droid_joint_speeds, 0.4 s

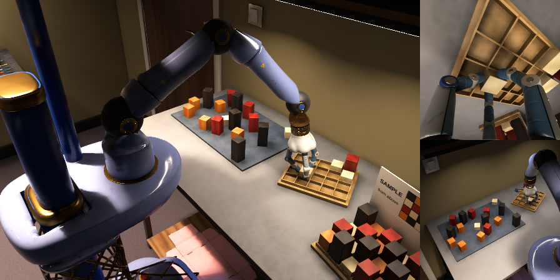R joints 8 54 -21 88 14 33 37, 568 -242 40, 8 -19 -98, 38 -90 21, 32, tips 0 -19 143, 24 10 146, -25 11 146. Torso joints 567. Base. Camera -239 -808 817, 49 67 -57, 80 -60 -2

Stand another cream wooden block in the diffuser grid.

[0.00, 0.01, 0.00, 0.00, 0.00, 0.00, 0.00, 0.74, 0.000, -0.013, 0.002, 0.026, 0.008, 0.007, -0.026, 0.009, 0.007, 0.000, 0.000, 0.000, 0.000]
